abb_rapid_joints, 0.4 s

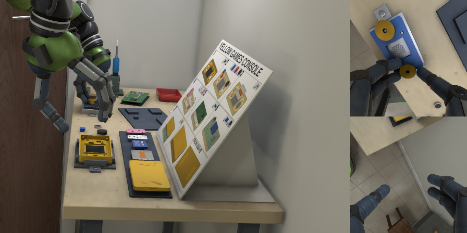R joints -12 -5 105 9 -112 13, 455 -121 189, 44 10 -89, 90 -3 44, 59, tips 0 -38 145, 12 38 147, -12 38 147. L joints 76 1 72 41 -76 82, 237 561 43, -1 -1 -100, 98 -19 -1, 23, tips 0 21 145, 12 -19 146, -12 -19 145. Torso joints 832. Base. Camera 761 -966 443, -17 95 -26, 97 20 9
T_ROB_R: MoveAbsJ [-12.4,-5.1,105.2,9.0,-112.5,13.4], vmax, fine, tool0;
T_ROB_R: g_MoveTo 59.3;
T_ROB_R: Set_thumb [0.0,-38.5,145.1];
T_ROB_R: Set_index [11.5,37.9,146.6];
T_ROB_R: Set_middle [-11.5,37.9,146.6];
T_ROB_L: MoveAbsJ [76.0,1.4,72.3,41.0,-76.1,82.1], vmax, fine, tool0;
T_ROB_L: g_MoveTo 23.3;
T_ROB_L: Set_thumb [0.0,21.2,144.8];
T_ROB_L: Set_index [11.5,-19.4,145.5];
T_ROB_L: Set_middle [-11.5,-18.9,145.4];
Set_torso [831.6];
Set_base [0.0,0.0,0.0];

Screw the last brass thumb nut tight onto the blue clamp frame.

T_ROB_R: MoveAbsJ [-12.9,-5.2,105.5,9.0,-112.5,13.9], vmax, fine, tool0;
T_ROB_R: g_MoveTo 59.4;
T_ROB_R: Set_thumb [0.0,-38.8,145.1];
T_ROB_R: Set_index [11.5,38.8,146.4];
T_ROB_R: Set_middle [-11.5,38.8,146.4];
T_ROB_L: MoveAbsJ [70.6,-6.8,81.0,26.0,-40.5,138.6], vmax, fine, tool0;
T_ROB_L: g_MoveTo 25.2;
T_ROB_L: Set_thumb [0.0,23.2,145.8];
T_ROB_L: Set_index [11.5,-21.3,146.4];
T_ROB_L: Set_middle [-11.5,-16.2,146.6];
Set_base [0.3,-0.7,-0.1];
